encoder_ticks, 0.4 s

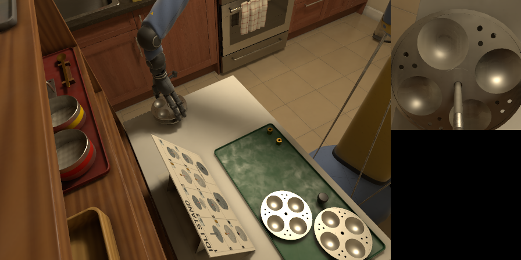R joints 72 68 -103 76 -59 0 7, 673 -734 68, 0 -1 -100, -2 100 -1, 152, tips 0 -91 174, 15 95 175, -15 95 175. Torso joints 891. Camera 1028 28 912, -33 -52 -79, -76 64 -11
2865,2820,872,2907,1380,2046,2132,152,0,-91,174,15,95,175,-15,95,175,891

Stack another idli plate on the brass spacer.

2864,2819,872,2905,1381,2046,2131,152,0,-101,170,15,95,176,-15,95,176,891
